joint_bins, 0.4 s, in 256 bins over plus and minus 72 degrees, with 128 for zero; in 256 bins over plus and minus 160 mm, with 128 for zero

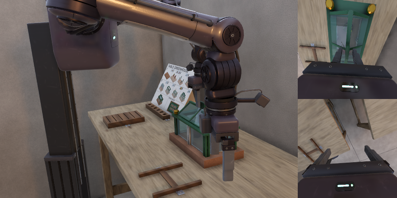R joints 109 76 -127 98 -71 2 109, 427 -440 1072, 0 0 -100, 4 -100 0, 110. L joints 96 27 -117 98 -65 2 94, 463 110 1046, 0 0 -100, 92 40 1, 32. Torso joints 929. Base. Camera 308 -1023 1391, -6 96 -27, 100 4 -7

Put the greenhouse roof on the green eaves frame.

128 128 128 128 128 128 128 255 131 129 130 131 125 130 130 75 128 128 128 128
